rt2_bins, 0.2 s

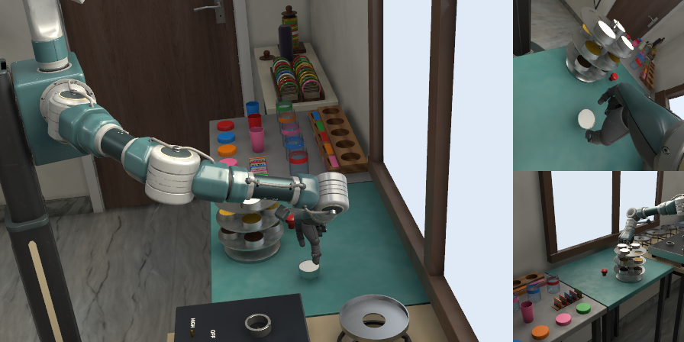R 500 -433 874, 1 0 -100, 0 100 0, 40, tips 15 9 124, 15 84 125, 7 43 74, -10 40 66, -22 39 59. Base. Camera 23 -1631 1745, 26 85 -46, 94 -34 -9

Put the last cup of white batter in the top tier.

0 128 128 128 128 128 128 148 128 128 128 128 128 128 128 128 128 128 128 128 128 128 128 128 128 128
